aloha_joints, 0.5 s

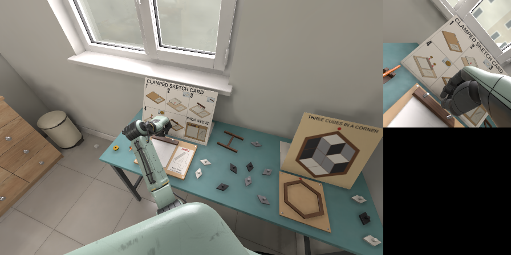R joints -97 27 92 -38 -87 34, 129 652 827, 24 6 -97, 61 77 20, 0, tips 20 48 148, 31 66 150, 8 65 149, -13 49 79. Torso joints 521. Base. Head 68 48. Camera 60 73 1500, 25 62 -74, 93 -37 0
[-1.695, 0.477, 1.612, -0.665, -1.516, 0.597, 0.00, 0.020, 0.048, 0.148, 0.031, 0.066, 0.150, 0.008, 0.065, 0.149, -0.013, 0.049, 0.079, 0.521, 0.000, 0.000, 0.000, 1.188, 0.838]

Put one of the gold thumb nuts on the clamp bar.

[-1.833, 0.328, 1.735, -0.746, -1.219, 0.918, 0.24, 0.019, 0.032, 0.149, 0.031, 0.081, 0.150, 0.008, 0.081, 0.150, -0.013, 0.049, 0.080, 0.521, 0.000, 0.000, 0.000, 1.187, 0.838]
